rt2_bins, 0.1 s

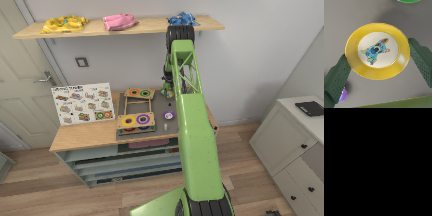R 954 -305 85, 0 0 -100, 52 -85 0, 89. Base. Camera 15 162 921, 66 -28 -69, -39 -92 0

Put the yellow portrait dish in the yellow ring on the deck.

0 122 141 139 128 127 132 55 128 128 128
